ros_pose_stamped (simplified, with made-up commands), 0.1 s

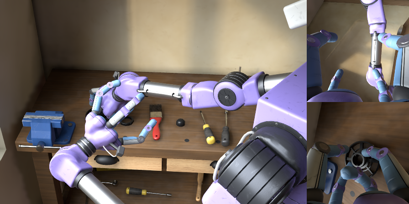R 909 -76 30, 65 4 -76, -75 -5 -65, 0, tips 0 -45 179, 28 0 181, 0 -26 113, -28 0 181. L 568 51 307, -8 -94 34, -79 -15 -59, 141, tips 0 81 179, 81 0 179, 0 -80 179, -81 0 179. Camera -190 772 1066, 56 -59 -58, -73 -69 0
right_pose: {position: {x: 0.9085, y: -0.0764, z: 0.0304}, orientation: {x: -0.685, y: 0.639, z: -0.241, w: 0.253}}
right_gripper: {position: 0.0000}
right_thumb: {thumb_x: 0.0000, thumb_y: -0.0448, thumb_z: 0.1789}
right_index: {index_x: 0.0280, index_y: -0.0002, index_z: 0.1811}
right_middle: {middle_x: 0.0000, middle_y: -0.0257, middle_z: 0.1135}
right_ring: {ring_x: -0.0278, ring_y: 0.0000, ring_z: 0.1811}
left_pose: {position: {x: 0.5683, y: 0.0511, z: 0.3068}, orientation: {x: 0.225, y: -0.530, z: 0.723, w: 0.382}}
left_gripper: {position: 0.1412}
left_thumb: {thumb_x: 0.0000, thumb_y: 0.0805, thumb_z: 0.1793}
left_index: {index_x: 0.0807, index_y: 0.0000, index_z: 0.1788}
left_middle: {middle_x: 0.0000, middle_y: -0.0803, middle_z: 0.1791}
left_ring: {ring_x: -0.0807, ring_y: 0.0000, ring_z: 0.1788}

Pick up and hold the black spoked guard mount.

right_gripper: {position: 0.0004}
right_thumb: {thumb_x: 0.0000, thumb_y: -0.0455, thumb_z: 0.1795}
right_index: {index_x: 0.0150, index_y: -0.0002, index_z: 0.1751}
right_middle: {middle_x: 0.0000, middle_y: -0.0257, middle_z: 0.1139}
right_ring: {ring_x: -0.0153, ring_y: 0.0000, ring_z: 0.1751}
left_pose: {position: {x: 0.5683, y: 0.0510, z: 0.3068}, orientation: {x: 0.225, y: -0.530, z: 0.723, w: 0.382}}
left_gripper: {position: 0.1421}
left_thumb: {thumb_x: 0.0000, thumb_y: 0.0807, thumb_z: 0.1792}
left_index: {index_x: 0.0812, index_y: 0.0000, index_z: 0.1787}
left_middle: {middle_x: 0.0000, middle_y: -0.0812, middle_z: 0.1787}
left_ring: {ring_x: -0.0812, ring_y: 0.0000, ring_z: 0.1787}
